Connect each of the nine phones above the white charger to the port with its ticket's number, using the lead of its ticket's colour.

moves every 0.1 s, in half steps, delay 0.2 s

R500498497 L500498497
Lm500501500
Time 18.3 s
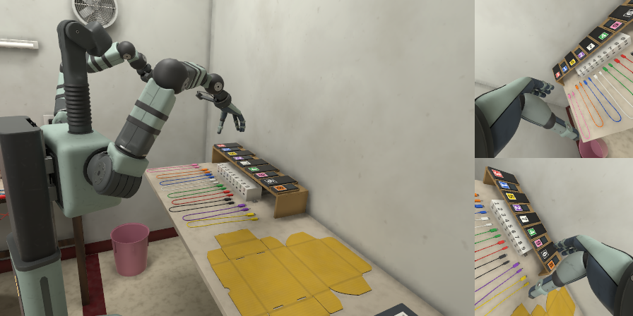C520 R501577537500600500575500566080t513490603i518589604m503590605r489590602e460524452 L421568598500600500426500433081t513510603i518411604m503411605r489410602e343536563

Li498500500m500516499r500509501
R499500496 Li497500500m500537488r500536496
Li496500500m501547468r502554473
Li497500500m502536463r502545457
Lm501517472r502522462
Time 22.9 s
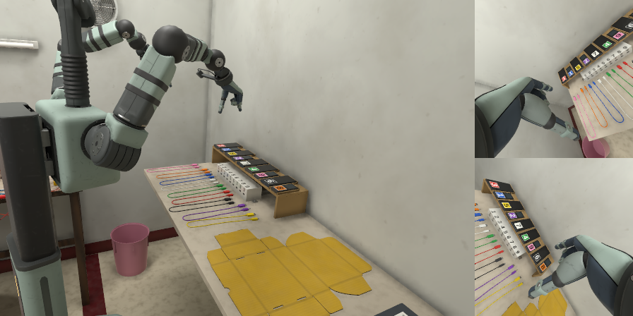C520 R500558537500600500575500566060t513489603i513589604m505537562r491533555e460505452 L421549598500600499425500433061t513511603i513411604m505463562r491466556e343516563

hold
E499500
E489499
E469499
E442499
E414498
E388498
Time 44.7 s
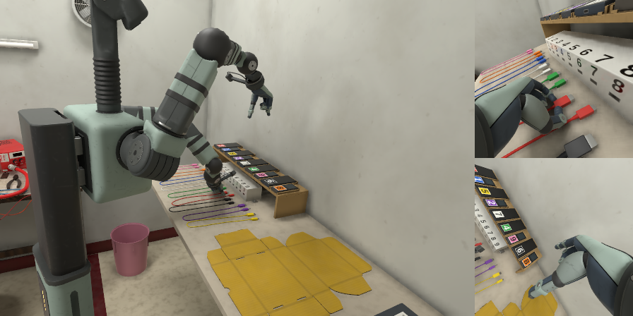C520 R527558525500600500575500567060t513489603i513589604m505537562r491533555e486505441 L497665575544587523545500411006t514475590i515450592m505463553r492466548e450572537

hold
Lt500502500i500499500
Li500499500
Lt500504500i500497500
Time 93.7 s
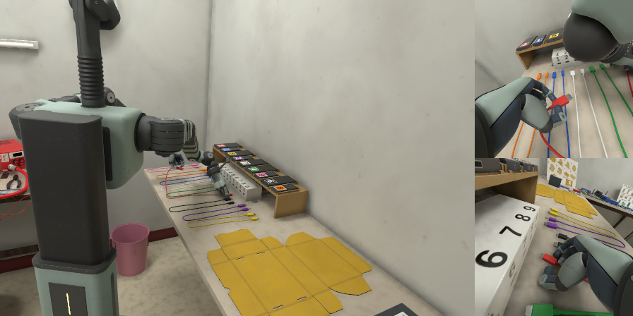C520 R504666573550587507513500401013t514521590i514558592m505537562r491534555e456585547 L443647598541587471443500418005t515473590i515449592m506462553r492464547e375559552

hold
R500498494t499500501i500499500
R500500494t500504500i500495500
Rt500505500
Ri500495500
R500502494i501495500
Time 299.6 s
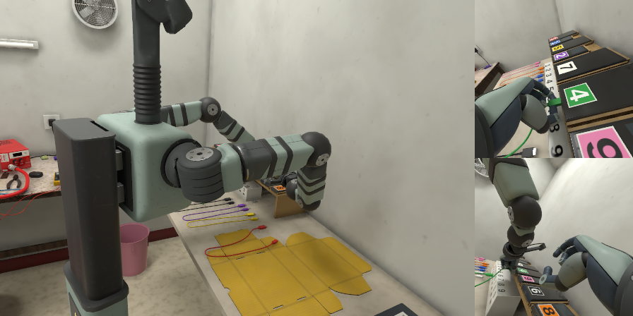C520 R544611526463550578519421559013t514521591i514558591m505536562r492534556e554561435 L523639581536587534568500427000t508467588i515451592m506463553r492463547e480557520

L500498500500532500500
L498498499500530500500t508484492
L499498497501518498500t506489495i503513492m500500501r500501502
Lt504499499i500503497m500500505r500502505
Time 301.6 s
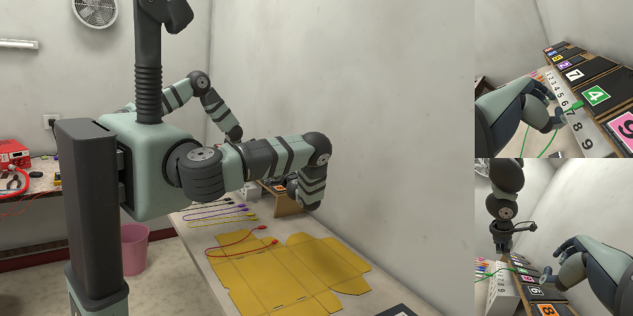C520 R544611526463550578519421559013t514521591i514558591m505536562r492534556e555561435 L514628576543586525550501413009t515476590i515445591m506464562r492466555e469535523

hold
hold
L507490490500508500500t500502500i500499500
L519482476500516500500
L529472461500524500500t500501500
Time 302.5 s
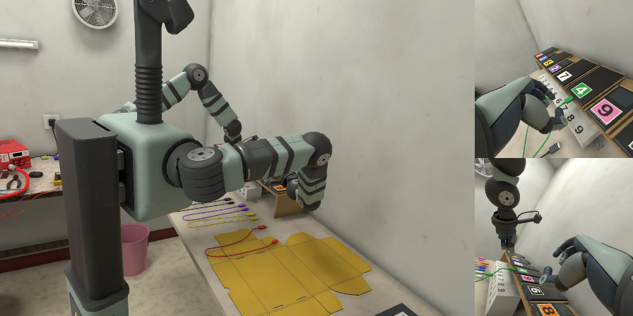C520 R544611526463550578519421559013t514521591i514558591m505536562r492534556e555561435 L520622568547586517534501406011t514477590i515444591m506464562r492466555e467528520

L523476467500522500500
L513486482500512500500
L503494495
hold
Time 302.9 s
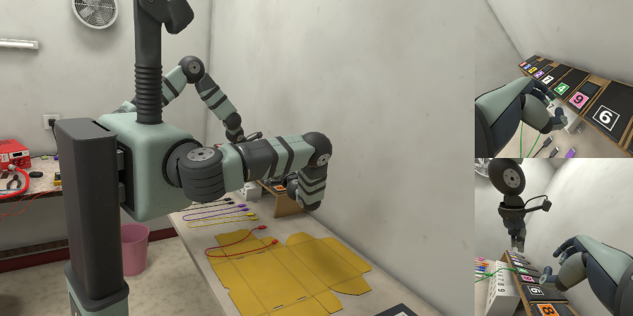C520 R545611526463550578519421559013t514521591i514558591m505536562r492534556e555561435 L527615558550587507513500401011t515477590i514444591m506464562r492466555e464523516

hold
B501502502
B504507506
B509515513
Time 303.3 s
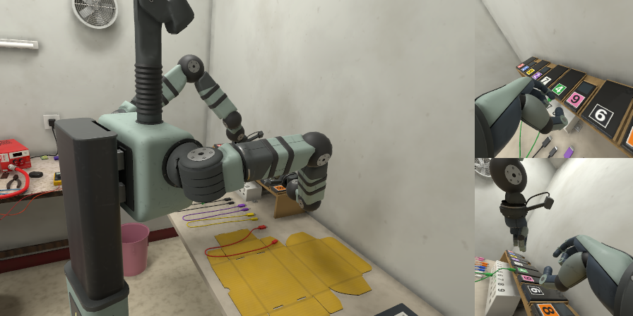C520 R545611526462550578519421559013t514521591i514558591m505536562r492534556e555561435 L528615558550587506512500401011t515477590i514444591m506464562r492466555e464523516

B515524520
B519532527
B522539532
B525545537
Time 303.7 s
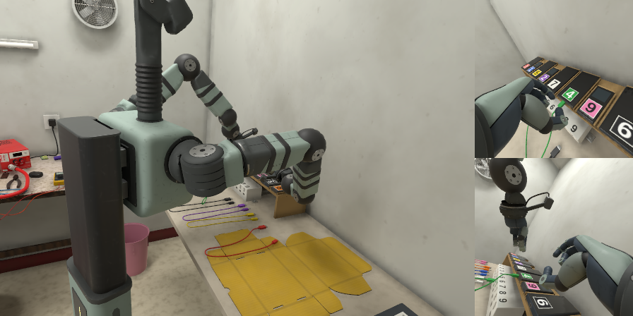C520 R539611539459549577516421559013t514521591i514558591m505536562r492534556e553561447 L520614570549587509517501401011t515477590i514444591m506464562r492466555e459523524

B528550542
B530554545
B531557547
B532559549
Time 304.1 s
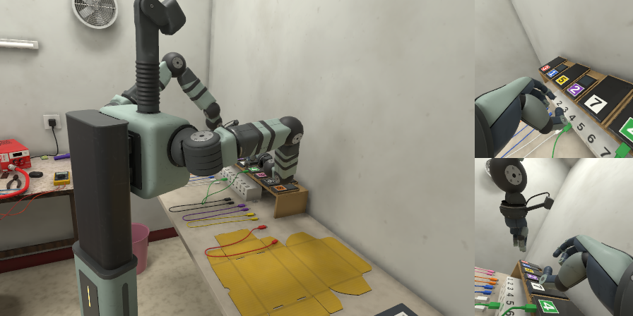C520 R519611574450550571509421561013t514521591i514558591m505536562r492534556e545561481 L498614602548587514528500404011t515477590i514444591m506464562r492466555e444523548

B533559550
B533558549
B531556547
B529554544
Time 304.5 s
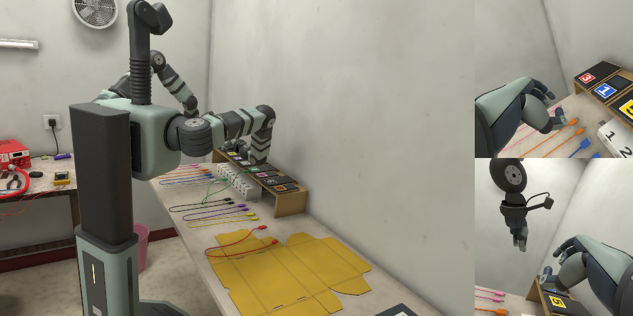C520 R489611614440550563500422562013t514521591i514558591m505536562r492534556e530561525 L464615638545587521542500409011t515477590i514444591m506464562r492466555e419523575

B527549541
B525543537
B521537532
B518531525
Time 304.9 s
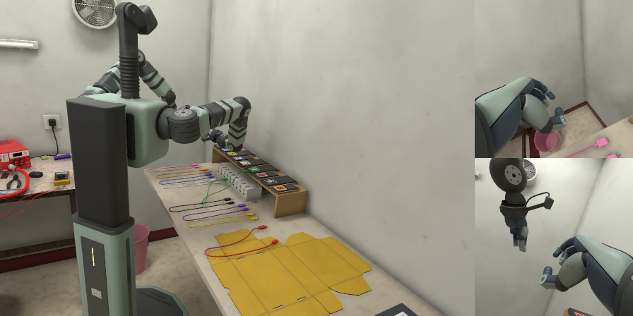C520 R462611641433550555492422562013t514521591i514558591m505536562r492534556e510560562 L433615662543587526553500415011t515477590i514444591m506464562r492466555e393522597

B514523519
B509514512
B503506506
hold
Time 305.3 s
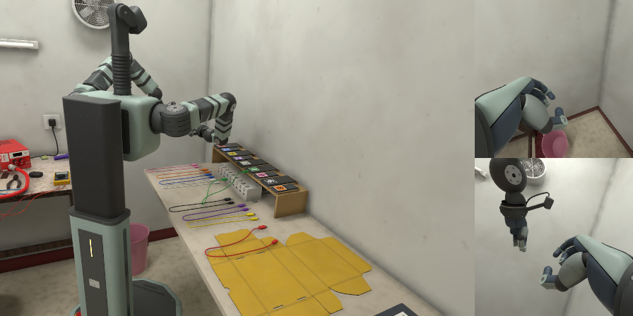C520 R439611659429550549487422561013t514521591i514558591m505536562r492534556e495560584 L409615678540586530560500420011t515477590i514444591m506464562r492466555e376522609

hold
hold
hold
hold
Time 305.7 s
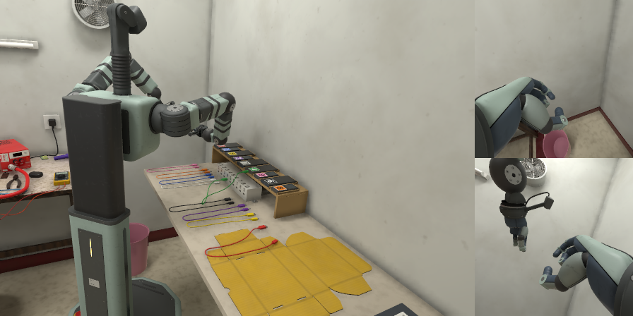C520 R439611659428549549487421560013t514521591i514558591m505536562r492534556e493560586 L409614677540587531560500420011t515477590i514444591m506464562r492466555e374522610

L497500499
hold
hold
hold
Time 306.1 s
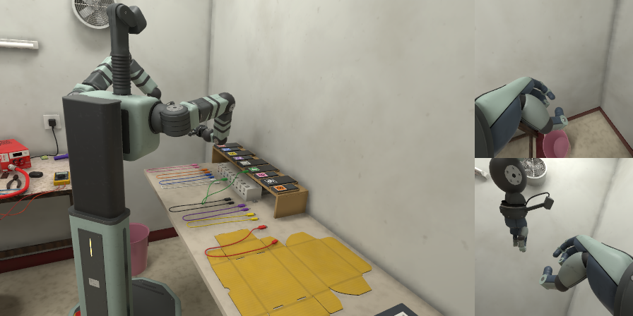C520 R439611660428550549487422561013t514521591i514558591m505536562r492534556e493561586 L409615678540587530560500420011t515477590i514444591m506464562r492466555e374523610

hold
B499500508
B498501524
B498502542
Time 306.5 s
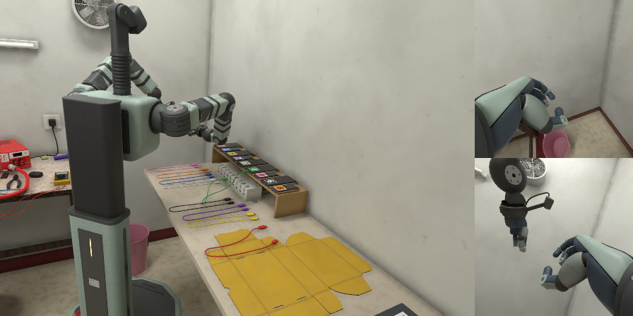C520 R439611659428550549487421560013t514521591i514558591m505536562r492534556e493561586 L409615678540587530561500420011t515477590i514444591m506464562r492466555e374523610

B497503554
B496503558
B496503554
B497502542
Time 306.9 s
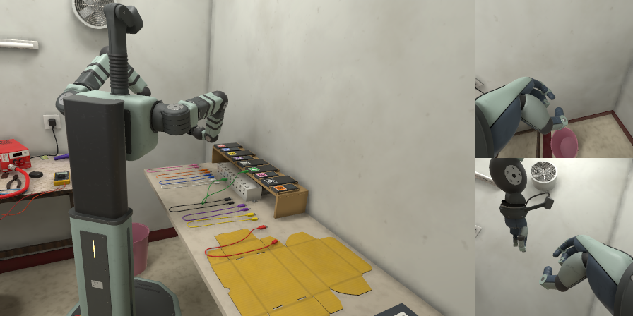C520 R423611663423550540480421559013t514521591i514558591m505536562r492534556e485561596 L391615678536587535569500428011t515477590i514444591m506464562r492466555e364523606

B499501525
hold
hold
hold
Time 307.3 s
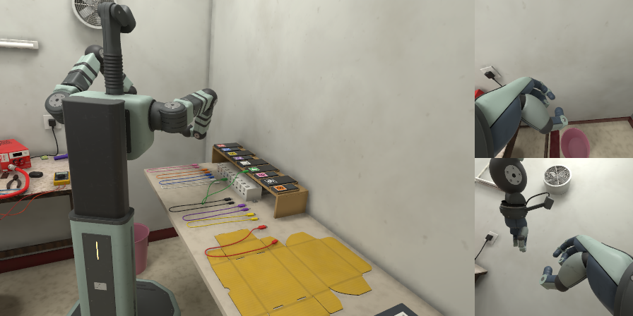C520 R402611664419550530472421555013t514521591i514558591m505536562r492534556e474561606 L368614675532586539578500437011t515477590i514444591m506464562r492466555e352523601

hold
hold
hold
hold
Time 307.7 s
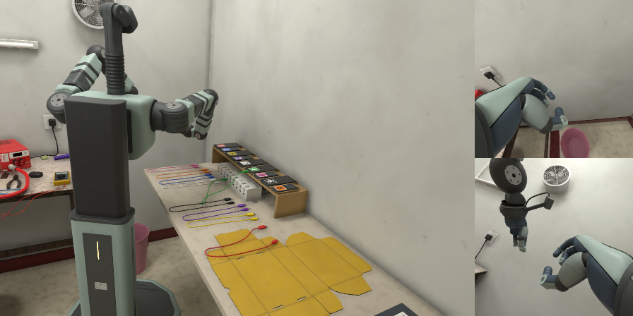C520 R403611664418550530473422556013t514521591i514558591m505536562r492534556e474561606 L370615675531587539578500437011t515477590i514444591m506464562r492466555e352523601

hold
R516500499497512497500t500499500i500501500
R532500500494524496500
R540498501494530494500
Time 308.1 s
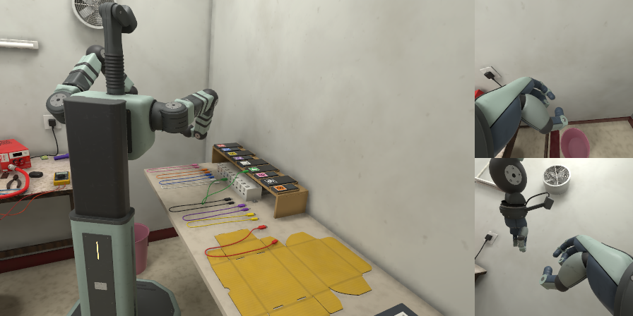C520 R404611664419550531473422556013t514521591i514558591m505536562r492534556e474561606 L369615675531587539578500437011t515477590i514444591m506464562r492466555e352523601

R543498502492532494500
R546500503490534495500
R546502503490534495500
R546500503490534495500
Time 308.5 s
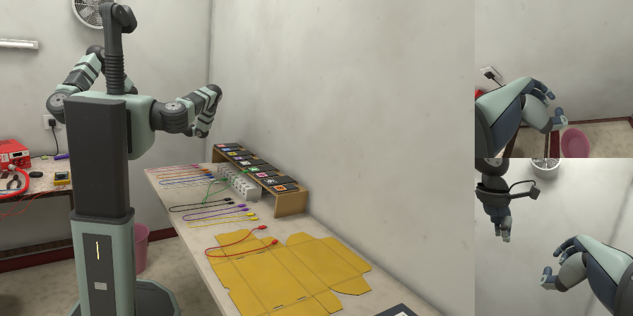C520 R413611666430555545484426566014t514520591i514558591m505536562r492534556e478555603 L369615675531587539578500437011t515477590i514444591m506464562r492466555e352523601

R546500503490534495500
R546500503488534496500
R546500503489534498500
R546500503489534498500
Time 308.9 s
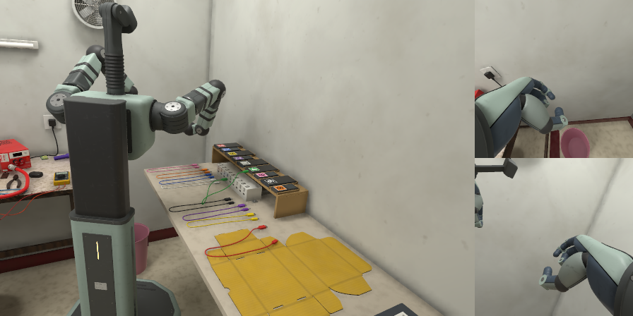C520 R423612667443561556498431573014t514520591i514558591m505536562r492534556e482549600 L369615675531587539578500437011t515477590i514444591m506464562r492466555e352523601

R544500504489534498500
R544500504489534499500
R544502504489534499500
R544502504488534502500
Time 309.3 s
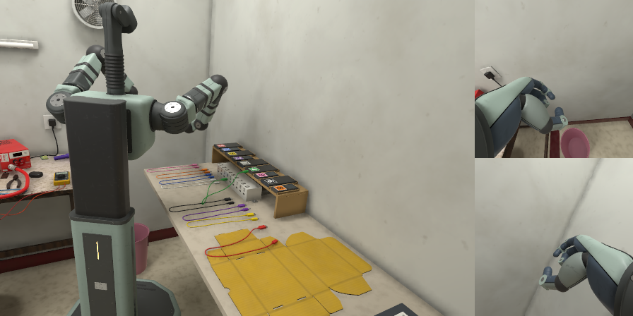C520 R435612669462567563520439577014t514520591i514558591m505536562r492534556e484543596 L370615675531587539578500437011t515477590i514444591m506464562r492466555e352523601

R544500504488534502500e545524478
R546500505490534501500e549546483
R549502506490534501500e539558491
R550502504488534502500
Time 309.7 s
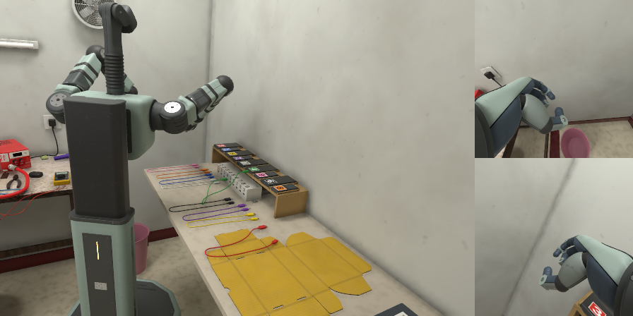C520 R446613671477572566541446574014t514520591i514558591m505536562r492534556e491543591 L369615675531587539578500437011t515477590i514444591m506464562r492466555e352523601

R549500502488536502500
R548498498490536501500
R544498493491534503500
R537502485489532506500e459496533
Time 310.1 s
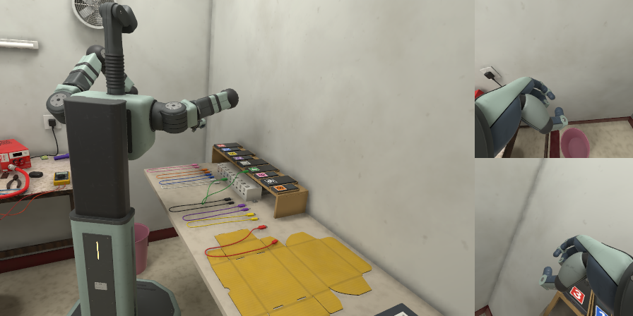C520 R458614672492577563561453564014t514520591i514559591m505536562r492534556e497557591 L370615675531587539578500437011t515477590i514444591m506464562r492466555e352523601

R533504480489532506500e433430534
R536500475491534505500e419402528
R540494469493536505500e424416518
R538496464493536505500e434436510
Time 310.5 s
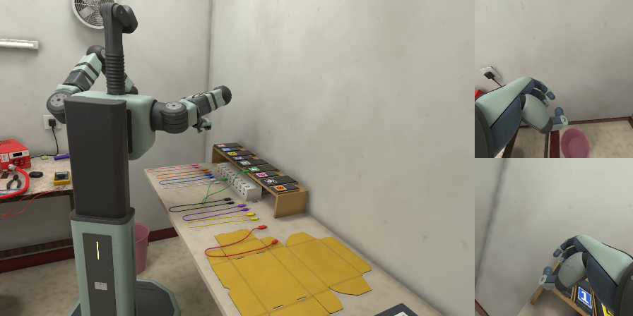C520 R467615669502581558577461551014t514520591i514559591m505536562r492534556e489555597 L370615675531587539578500437011t515477590i514444591m506464562r492466555e352523601

R534500459492536507500e442452505
R529500456493536509500e454464501
R525498455494536508500e462472500
R522498454495536510500e470478500
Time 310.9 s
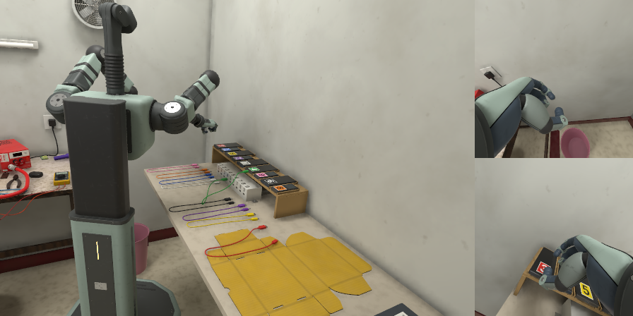C520 R475615661513584552590468530014t514520591i514559591m505536562r492534556e475539599 L369615675531587539578500437011t515477590i514444591m506464562r492466555e352523601

R522500454495536510500e478480497
R522502454495534510500e482484496
R522502454497534510500e487484494
R522500454498534511500e487484494
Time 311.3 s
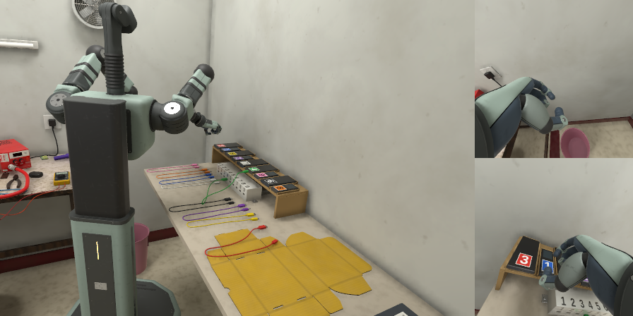C520 R481615651519587545597476506014t514520591i514559591m505536562r492534556e468533598 L369615675531587539578500437011t515477590i514444591m506464562r492466555e352523601

R522500454498534511500e493484492
R522500454498534511500e497486492
R522500454499534511500e499488492
R522502454501534510500e501488489
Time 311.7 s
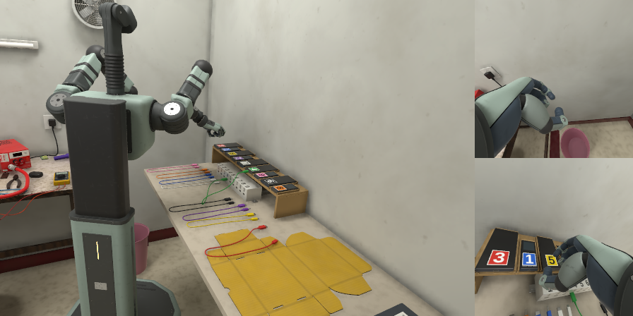C520 R485616642522590539597483484014t514520591i514559591m505536562r492534556e466529596 L369615675531587539578500437011t515477590i514444591m506464562r492466555e352523601

R522502454501534510500e502488489
R522500454501534510500e504486488
R522500454501536510500e506486487
R523500456501534510500e506486487
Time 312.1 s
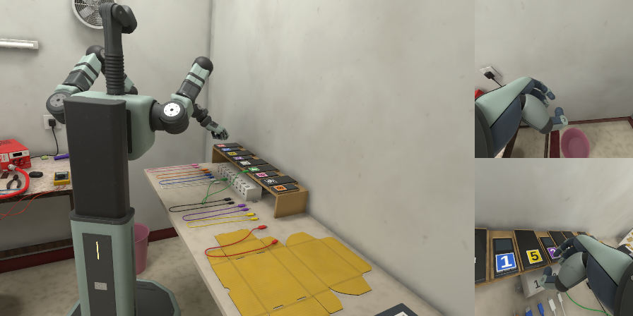C520 R491616631524591533590492456014t514520591i514559591m505536562r492534556e467526593 L369615675531587539578500437011t515477590i514444591m506464562r492466555e352523601

R520500459503530509500e506486485
R512500473502518506500e503492490
R502500489501506502500
hold
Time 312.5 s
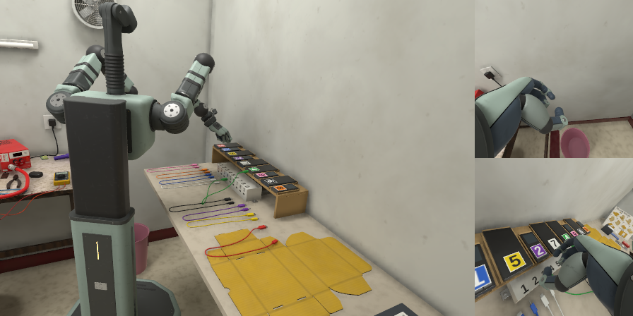C520 R496617623524593529577500436014t514520591i514559591m505536562r492534556e469522590 L369615675531587539578500437011t515477590i514444591m506464562r492466555e352523601

hold
hold
R499498498 B495505500
B485515500
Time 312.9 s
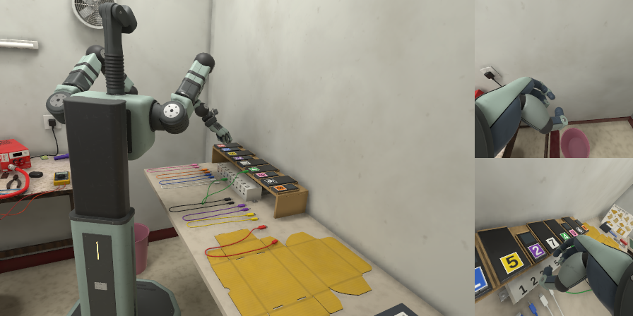C520 R496617622524593529576500435014t514520591i514559591m505536562r492534556e469522589 L369615675531587539578500437011t515477590i514444591m506464562r492466555e352523601

B474526499
B468533499
B467533499
B472527500
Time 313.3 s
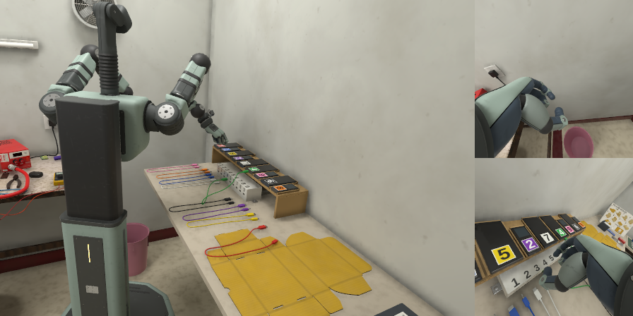C520 R489617616524593528576500435014t514520591i514559591m505536562r492534556e463521583 L362615669531587539578500437011t515477590i514444591m506464562r492466555e346522595

B483517500
hold
hold
hold
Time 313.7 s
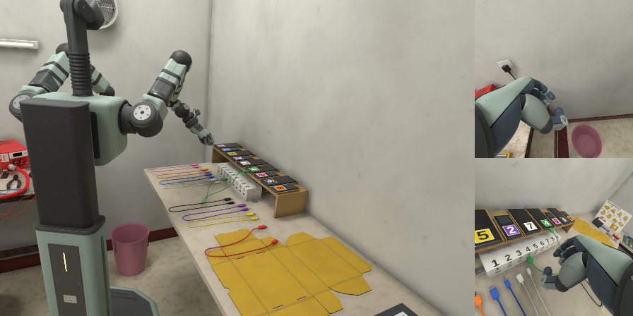C520 R476616604525592529576500435014t514520591i514559591m505536562r492534556e450522572 L349614657532586539578500437011t515477590i514444591m506464562r492466555e333523584

hold
hold
hold
hold
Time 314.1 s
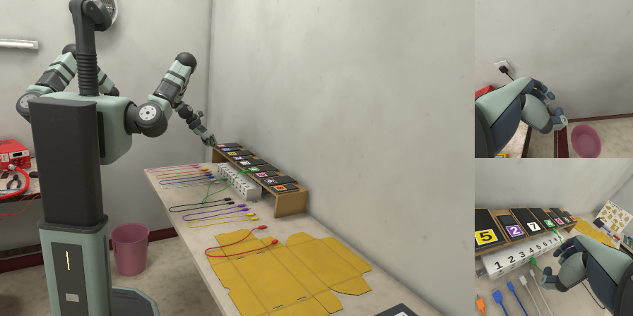C520 R479617606524593528576500435014t514520591i514559591m505536562r492534556e450522573 L352615660531587539578500437011t515477590i514444591m506464562r492466555e334523585

hold
hold
hold
R499512498500506500500
